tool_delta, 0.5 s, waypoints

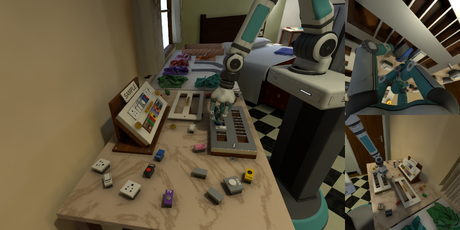R 183 440 696, -20 97 -11, -40 -18 -90, 32, tips 0 -45 146, -20 7 91, 8 11 146, -9 11 146, 14 4 117. Base. Camera 1294, -2 51 86, 100 5 0

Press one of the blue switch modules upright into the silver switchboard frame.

R501498508500500500501t500500500i500499502m499500500r500500499l502501497
